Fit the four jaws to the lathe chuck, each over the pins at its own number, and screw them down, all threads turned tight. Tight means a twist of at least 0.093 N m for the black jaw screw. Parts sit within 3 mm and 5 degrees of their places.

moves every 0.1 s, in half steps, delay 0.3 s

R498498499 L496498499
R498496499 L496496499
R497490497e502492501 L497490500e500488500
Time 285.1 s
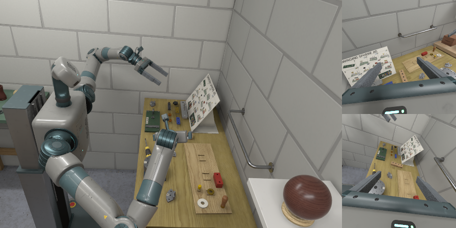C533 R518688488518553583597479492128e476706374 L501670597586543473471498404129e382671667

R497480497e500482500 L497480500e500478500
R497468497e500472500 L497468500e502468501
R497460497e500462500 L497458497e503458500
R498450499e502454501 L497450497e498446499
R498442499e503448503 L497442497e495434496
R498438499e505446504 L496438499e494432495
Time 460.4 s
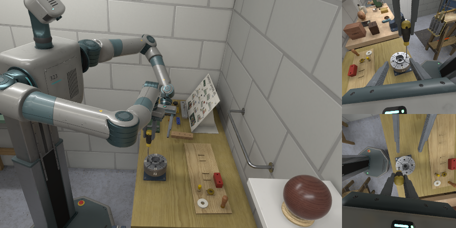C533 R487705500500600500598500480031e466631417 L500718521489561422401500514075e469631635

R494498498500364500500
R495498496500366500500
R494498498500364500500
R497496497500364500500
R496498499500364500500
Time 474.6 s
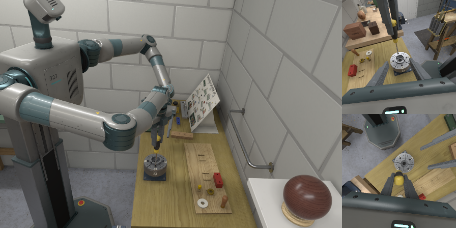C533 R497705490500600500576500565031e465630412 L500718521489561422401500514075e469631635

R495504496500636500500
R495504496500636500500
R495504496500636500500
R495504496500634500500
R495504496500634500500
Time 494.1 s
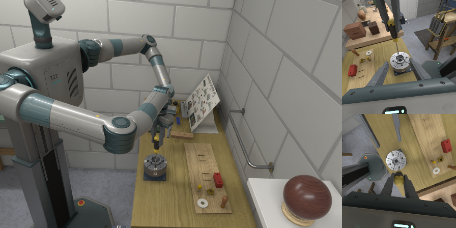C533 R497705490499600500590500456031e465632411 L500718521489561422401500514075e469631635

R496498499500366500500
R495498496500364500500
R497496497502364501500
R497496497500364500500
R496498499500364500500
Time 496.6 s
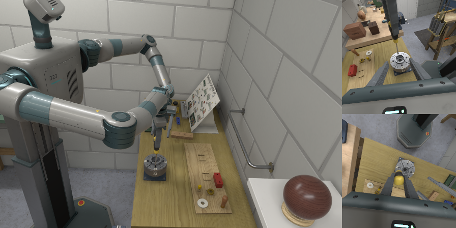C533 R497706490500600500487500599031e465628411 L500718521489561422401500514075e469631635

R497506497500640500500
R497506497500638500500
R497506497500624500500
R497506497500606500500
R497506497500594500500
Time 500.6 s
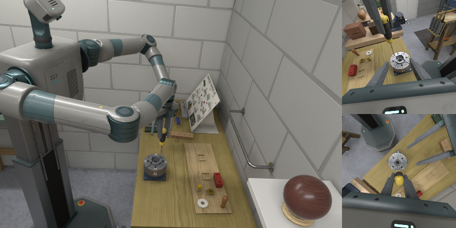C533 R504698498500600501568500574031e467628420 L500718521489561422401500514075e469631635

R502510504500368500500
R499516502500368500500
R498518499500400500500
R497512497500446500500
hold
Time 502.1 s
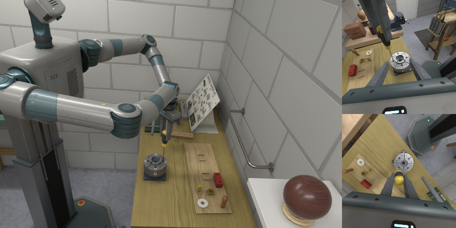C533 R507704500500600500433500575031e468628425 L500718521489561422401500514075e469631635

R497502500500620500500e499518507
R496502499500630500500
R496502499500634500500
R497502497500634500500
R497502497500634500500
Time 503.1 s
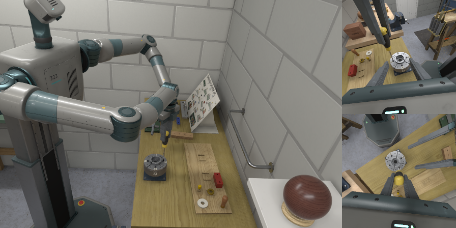C533 R507705501500600500569500572031e468632425 L500718521489561422401500514075e469631635

R497502497500634500500
R497502497500634500500
R495502496500634500500
R495502496500634500500
R495502496500634500500
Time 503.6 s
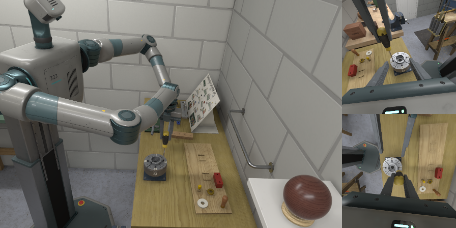C533 R507705501500600500597500476031e467635426 L500718521489561422401500514075e469631635

R495502496500634500500e495530506
R494502498500634500500
R494502498500634500500
R494502498500632500500
R494502498502632501500
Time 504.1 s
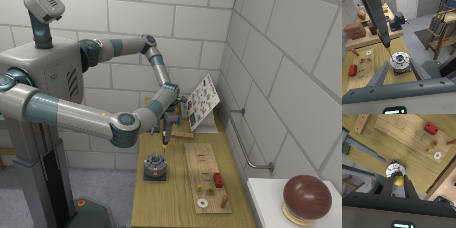C533 R507705500500600500528500404031e467639425 L500718521489561422401500514075e469631635

R496502499502628501500
R496494499502586501500
R496488499500530500500
R496484499500460500500e511446496
R496488499500408500500e514428496
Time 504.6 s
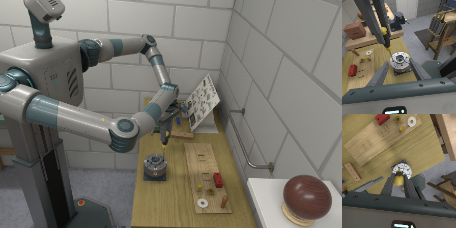C533 R507705500500600500432500426031e465644426 L500718521489561422401500514075e469631635

R500492497500378500500e511436499
R498496499502368501500
R498496499502364501500
R497498500500364500500
R496498499500364500500
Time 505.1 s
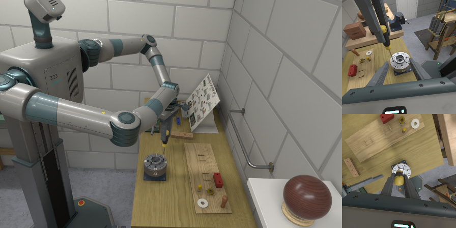C533 R507704500500600500457500410031e467636425 L500718521489561422401500514075e469631635

R496498499500364500500
R496496499500364500500
R496496499500366500500
R496496499500366500500
R497496500502364501500
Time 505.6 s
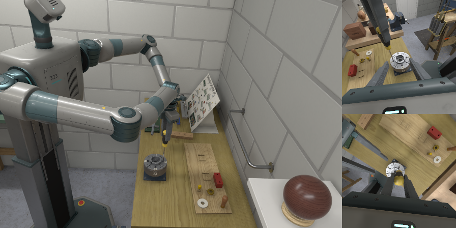C533 R507704500499600500557500418031e468632425 L500718521489561422401500514075e469631635

R497498500502364501500
R496498499500364500500
R496498499500364500500
R495496496500364500500
R497496497500364500500
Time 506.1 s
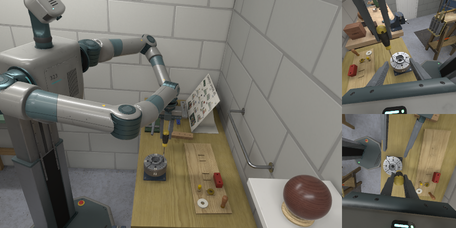C533 R507704501499600500600501510031e468629425 L500718521489561422401500514075e469631635

R497496497500366500500
R496498499500366500500
R496498499500364500500
R496498499500366500500
R497498497500380500500
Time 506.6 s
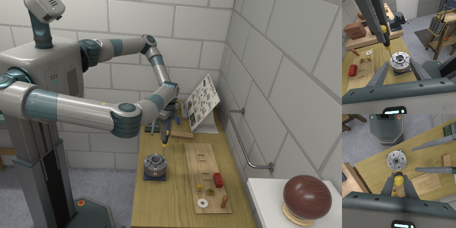C533 R507704501500600500540500592031e468628425 L500718521489561422401500514075e469631635

R497500497500402500500
R497502497500436500500
R497502497500466500500
R497506497
R496508499
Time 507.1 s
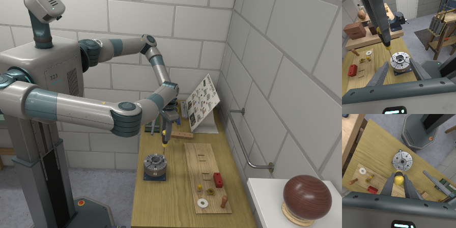C533 R507704501500600500447500585031e468627425 L500718521489561422401500514075e469631635

R496506499
R496502499500500500500
hold
hold
R497502500500546500500
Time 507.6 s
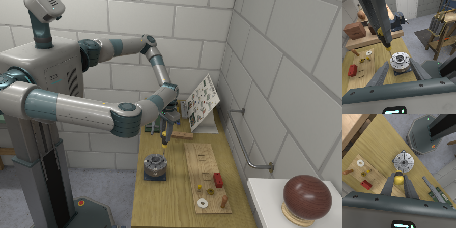C533 R507705500500600500435500576031e468627425 L500718521489561422401500514075e469631635

R497504500500592500500
R497504500500624500500
R497504497501634498500
R497504497501636498500
R497504497500636500500e499518504
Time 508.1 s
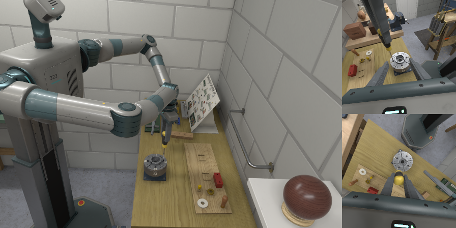C533 R507705501500600500464500593031e468627425 L500718521489561422401500514075e469631635

R498504499500634500500
R498504499500634500500
R497504497500636500500
R497504497500636500500
R497504497500636500500
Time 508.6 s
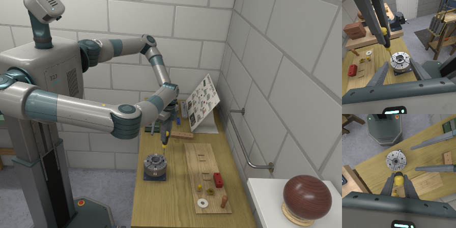C533 R507705501500600500562500579031e468629425 L500718521489561422401500514075e469631635

R497504497500634500500
R497504497500634500500
R497504497500636500500
R495504496500636500500e497522503
R495504496500636500500
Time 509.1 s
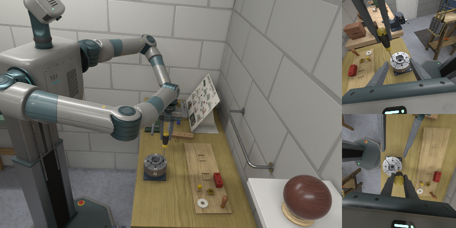C533 R507705501500600500599500486031e468631425 L500718521489561422401500514075e469631635

R495504496500634500500
R495504496500634500500
R496504499500636500500
R496504499500636500500
R496504499500636500500
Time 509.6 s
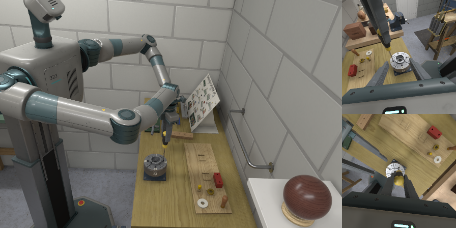C533 R507705500500600500538500408031e467634425 L500718521489561422401500514075e469631635

R494504498500634500500
R494504498500628500500
R496496499500586500500
R496488499500530500500
R496486499500462500500
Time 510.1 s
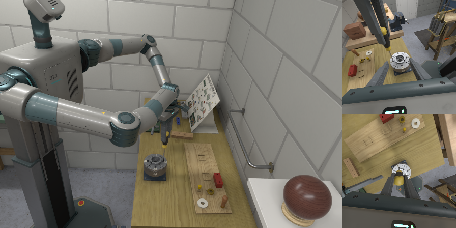C533 R507705500500600500439500420031e467637425 L500718521489561422401500514075e469631635

R496488499500410500500
R496494499500378500500
R498496499500368500500
R498496499502364501500
R497496500502364501500
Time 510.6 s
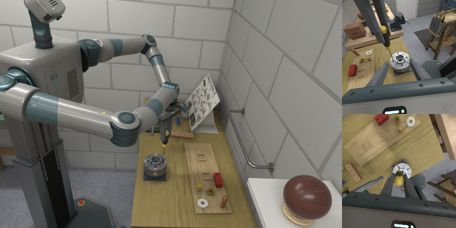C533 R507704500500600500447500415031e467637425 L500718521489561422401500514075e469631635

R497498500500364500500
R497498500500366500500
R497496500500366500500
R496496499500364500500
R497498497500364500500
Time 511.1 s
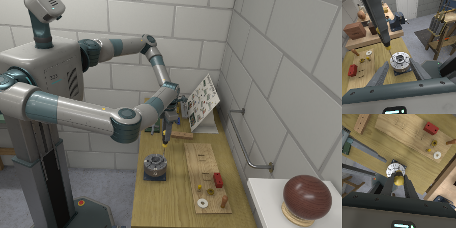C533 R507704500500600500548500412031e467633425 L500718521489561422401500514075e469631635

R497498497500364500500e500500503
R496496499502364501500
R496496499502364501500
R496496499500364500500
R496498499500364500500
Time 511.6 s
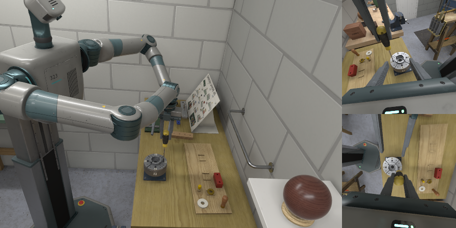C533 R507704501500600499600500498031e468631425 L500718521489561422401500514075e469631635

R496498499500364500500
R496498499500366500500
R497496497500366500500
R497496497500364500500
R497496497500366500500
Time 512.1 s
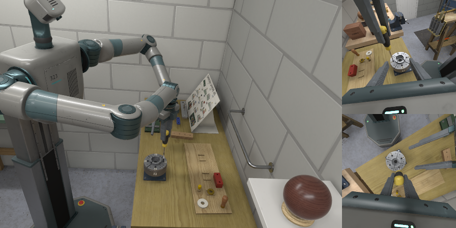C533 R507704501500600500550500587031e468629425 L500718521489561422401500514075e469631635

R497500497500380500500
R497502497500402500500
R497502497500436500500
R496502499498466499500
R496504499
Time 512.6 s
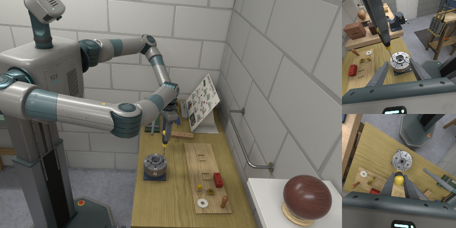C533 R507704501500600500454500589031e468628425 L500718521489561422401500514075e469631635

R496508499
hold
R497504497
hold
R497504497502500501500
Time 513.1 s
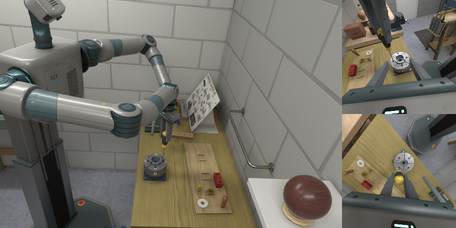C533 R507705501500600499436501577031e468628425 L500718521489561422401500514075e469631635

hold
hold
R496504499500546500500
R496504499500592500500
R497504500500624500500
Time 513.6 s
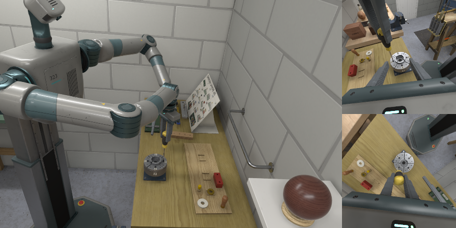C533 R507705500500600500436500576031e468628425 L500718521489561422401500514075e469631635

R497504500500632500500
R497504500501636498500
R497504497501636498500
R497504497501636498500e499522504
R497504497500634500500
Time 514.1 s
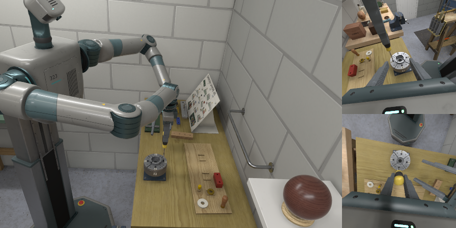C533 R507705501500600499505501600031e468629425 L500718521489561422401500514075e469631635

R498504499500636500500
R497504497500636500500
R497504497500636500500
R497504497500634500500
R497504497500634500500
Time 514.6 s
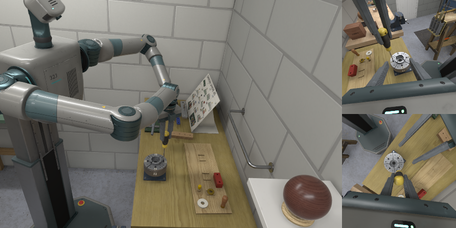C533 R507705501500600500589500546031e468631426 L500718521489561422401500514075e469631635

R497504497500636500500
R497504497500636500500
R495504496500636500500
R495504496500634500500
R495504496500634500500
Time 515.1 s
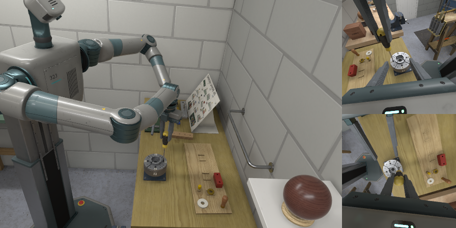C533 R507705501500600500584500446031e467634426 L500718521489561422401500514075e469631635

R496504499500636500500
R496504499500636500500
R496504499500636500500
R496504499500634500500e495528503
R496504499500630500500
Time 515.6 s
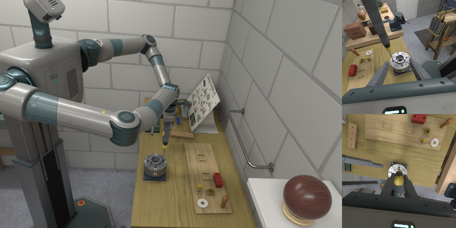C533 R507706500500600500496500400031e467636425 L500718521489561422401500514075e469631635

R496496499500586500500
R496490499500530500500
R496488499500460500500e503478500
R496488499500410500500
R497492497500378500500
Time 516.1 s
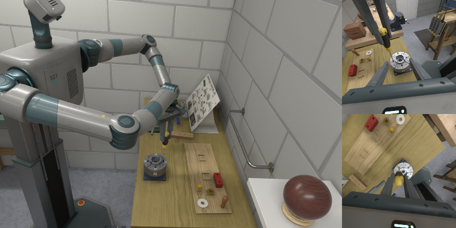C533 R507706500500600500421500439031e466640426 L500718521489561422401500514075e469631635

R497496500502368501500
R498496499502366501500
R497498500502364501500
R497498500501364498500
R496498499501364498500
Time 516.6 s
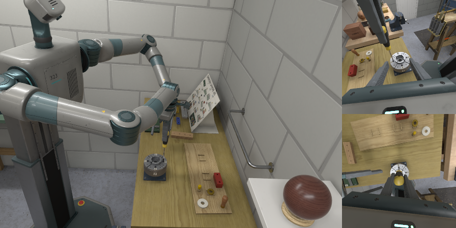C533 R507704500499600500485500401031e467636425 L500718521489561422401500514075e469631635

R496496499500366500500
R496496499500366500500
R497496500500364500500
R497498497500364500500
R497496497500364500500
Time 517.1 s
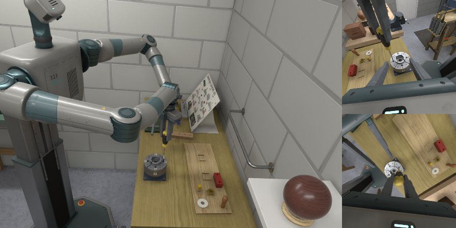C533 R507704501500600500579500438031e467632425 L500718521489561422401500514075e469631635

R496496499500364500500
R496496499500364500500
R496498499500364500500
R496498499500364500500
R497498497500364500500
